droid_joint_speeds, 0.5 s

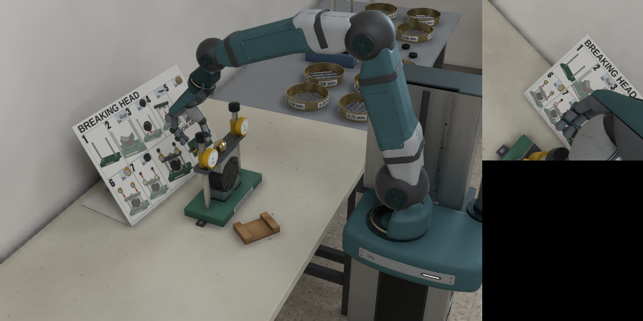R joints 86 10 101 45 0, 107 -505 243, -2 21 -98, 7 -98 -21, 50, tips 11 10 125, 21 75 125, 4 74 125. Torso joints 546. Base. Camera 1131 235 1013, -72 -42 -56, -48 88 -5

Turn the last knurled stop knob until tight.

[0.07, 0.12, -0.16, 0.04, 0.00, 0.62, 0.007, 0.016, -0.002, 0.000, 0.000, 0.000, 0.000, 0.000, 0.000, 0.000, 0.001, 0.000, 0.004]
